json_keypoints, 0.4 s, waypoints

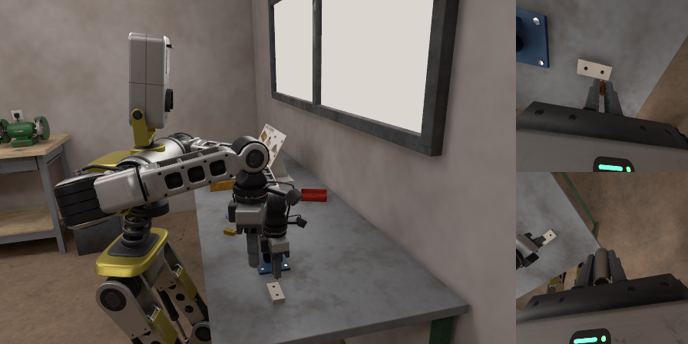R 410 -383 288, 0 0 -100, 0 -100 0, 24. L 433 -146 91, 0 0 -100, 33 -94 1, 10. Base. Camera 504 -1006 662, -12 95 -30, 99 11 -5
{"right": {"points": [410.5, -383.0, 408.1, 410.3, -361.1, 288.0, 410.3, -405.4, 288.1]}, "left": {"points": [432.9, -145.9, 211.1, 438.2, -160.6, 91.2, 428.3, -132.3, 91.0]}, "base": [0.0, 0.0, 0.000]}

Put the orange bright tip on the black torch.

{"right": {"points": [412.3, -370.1, 407.9, 412.1, -360.3, 287.9, 412.1, -380.4, 288.0]}, "left": {"points": [427.6, -122.1, 337.5, 434.4, -129.7, 217.5, 420.7, -115.2, 217.4]}}
